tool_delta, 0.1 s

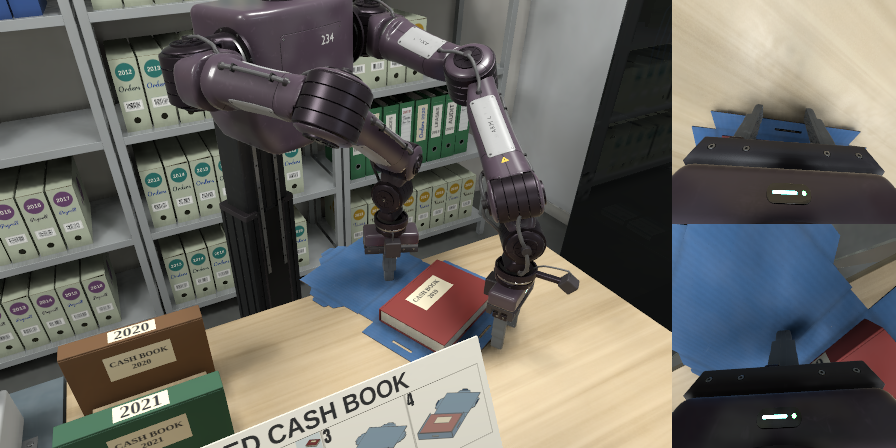R 94 680 847, -1 100 1, 100 1 4, 0. L 294 675 664, 1 100 -3, -60 -2 -80, 60. Base. Camera 693, -2 54 84, 100 3 0

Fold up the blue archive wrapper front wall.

R498502506499500501500 L491501494501497501500 B500500500
